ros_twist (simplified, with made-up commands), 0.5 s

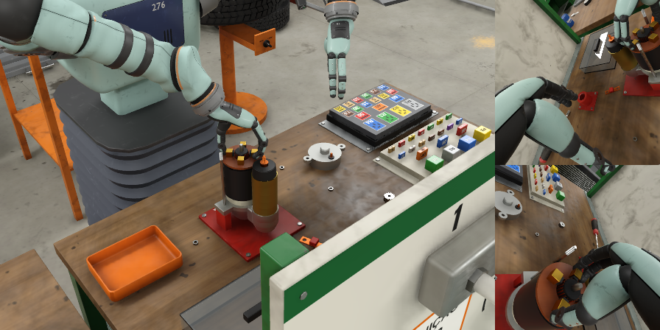R 419 -2 170, 0 1 -100, 70 71 0, 52, tips 13 6 105, 18 74 105, 3 67 105. L 443 213 252, 0 0 -100, -77 64 0, 81, tips 13 10 103, 18 -89 104, 3 -90 105. Base. Camera 1133 -520 795, -64 48 -60, 62 79 -3

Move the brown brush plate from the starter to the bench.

right_twist: {linear: {x: 0.012, y: -0.020, z: 0.104}, angular: {x: 0.00, y: 0.00, z: 0.05}}
right_gripper: {position: 0.037}
right_thumb: {thumb_x: 0.000, thumb_y: 0.000, thumb_z: 0.000}
right_index: {index_x: 0.000, index_y: 0.000, index_z: 0.000}
right_middle: {middle_x: 0.000, middle_y: 0.000, middle_z: 0.000}
left_twist: {linear: {x: -0.001, y: 0.001, z: 0.000}, angular: {x: 0.00, y: 0.00, z: 0.00}}
left_gripper: {position: 0.081}
left_thumb: {thumb_x: 0.000, thumb_y: 0.000, thumb_z: 0.000}
left_index: {index_x: 0.000, index_y: 0.000, index_z: 0.000}
left_middle: {middle_x: 0.000, middle_y: 0.000, middle_z: 0.000}
cmd_vel: {linear: {x: 0.000, y: 0.000}, angular: {z: 0.000}}
